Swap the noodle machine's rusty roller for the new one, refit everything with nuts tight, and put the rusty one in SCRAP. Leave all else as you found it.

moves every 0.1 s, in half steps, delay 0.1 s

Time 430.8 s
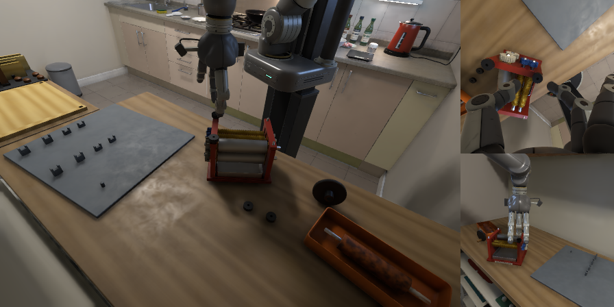C540 R495570392500600501477499597049t500457676i530625657m500529678r470625657e574459432

Rt500505499i500499501m500492498r500498501
Rt500501500i500500499m500499500r500499500
Rt500503499i500499500m500497499
R499510502t500501500i500501499m500504501r500502499
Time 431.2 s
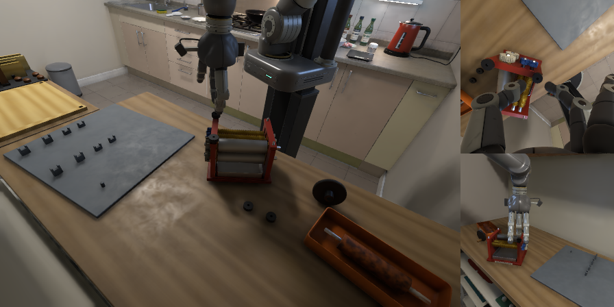C540 R495570392500600501477499597035t500466676i530624658m500524677r470623658e574459432

R497522501t500503499i500503498m500497499r500501500
R498526499t500510497i500501499m500486495r500496504
R500524500t500516495i500495504m500476491r500493506
R499522502t500501501i500501499m500506502r500500499
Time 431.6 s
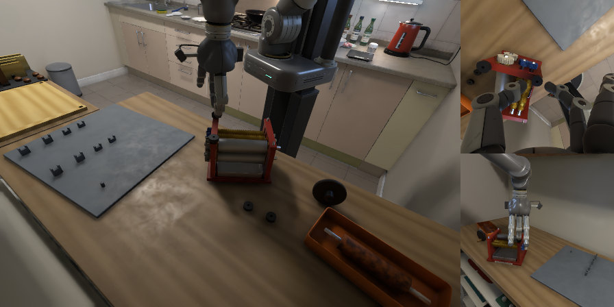C540 R495574392500600501477499597029t500469675i530622659m500522676r470624657e574460430

R499518502i500504497r500503497
R500512500
Rm500521507
Rm500523508
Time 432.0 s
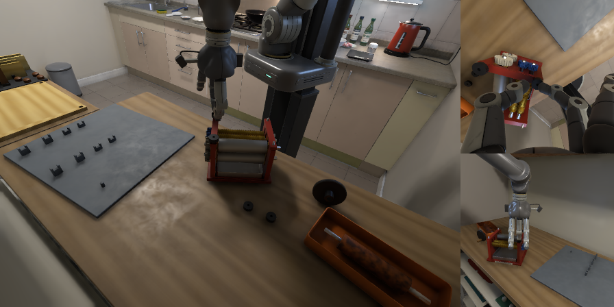C540 R495577391500600500477500597017t500472675i530624658m500512672r470624657e573461428

Rm500527508
R500510504t500498501i500502498m500530509
R499506506t500497500m500535508
R499500506m500538508
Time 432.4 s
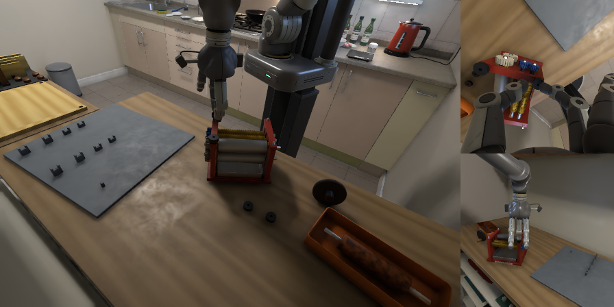C540 R495577391500600500477500597021t500470676i530623659m500514672r470624657e573461428

R499496506m500538508
R500486500498500499500m500498500
R500494500m500483498
R500506500m500481497
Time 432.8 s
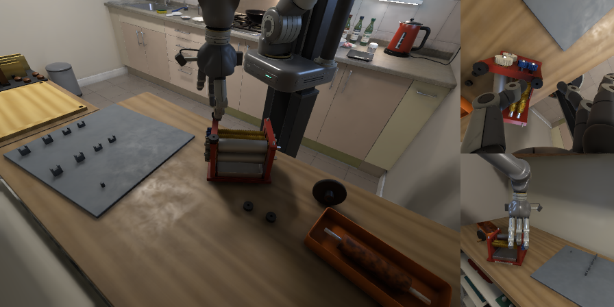C540 R495575392500600500477500597059t500468676i530623659m500550681r470624657e573460430

R500514500m500489498
R500514500
R499508502
hold
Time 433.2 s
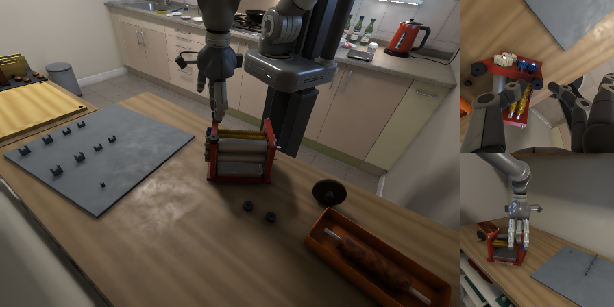C540 R495578392500600500477500597040t500468676i530623659m500531678r470624657e573461428

R500500500
hold
Rt500502500i500502498m500497500
Rt500504500m500494500
hold
Rt500504500m500494500
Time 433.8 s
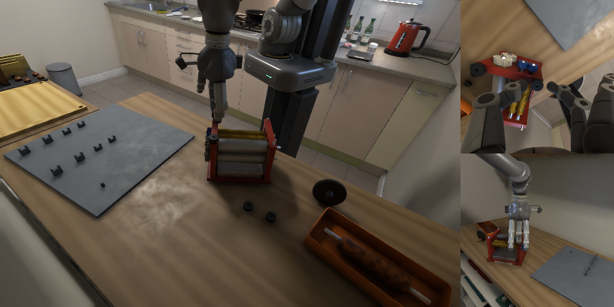C540 R495578392500600500477500597036t500469676i530622659m500528678r470624657e573461428

Rt500504500m500494500
Rt500504500m500494500
Rt500504501m500494500
Rt500504500m500499499
